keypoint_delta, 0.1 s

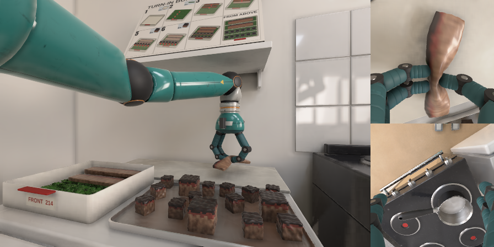R 351 -162 -34, 0 100 0, -69 0 72, 126, tips 0 -75 146, 12 74 147, -12 74 147. L 132 116 548, 0 100 0, 69 0 -72, 10, tips 0 17 130, 12 -10 131, -12 -10 131. Base. Head 46 0. Camera 1007, 0 0 100, 100 0 0

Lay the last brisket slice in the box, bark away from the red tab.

R500500500 L466499499489501497509501500t500499499i500501499m500501499 B500500500 E500500
